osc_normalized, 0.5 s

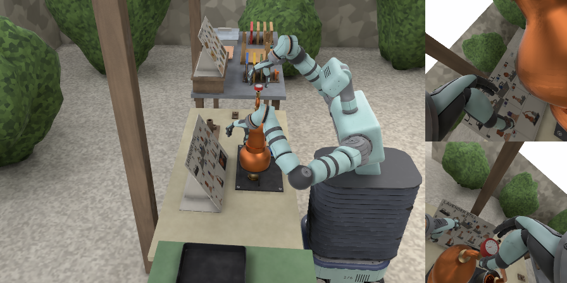R 527 27 1203, 7 18 -98, 96 -27 2, 55, tips 12 6 104, 18 73 105, 4 74 105. L 610 145 1005, 16 -6 -98, -89 42 -17, 61, tips 12 -3 104, 18 -76 105, 3 -76 105. Base. Camera 572 1501 1922, 9 -82 -57, -100 -9 -2

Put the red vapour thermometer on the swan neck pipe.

[-0.001, -0.001, 0.103, 0.000, 0.000, 0.000, -0.37, 0.000, 0.000, 0.000, 0.000, 0.000, 0.000, 0.000, 0.000, 0.000, 0.000, 0.000, 0.000, 0.000, 0.000, 0.000, -0.53, 0.000, 0.000, 0.000, 0.000, 0.000, 0.000, 0.000, 0.000, 0.000, 0.000, 0.000, 0.000]
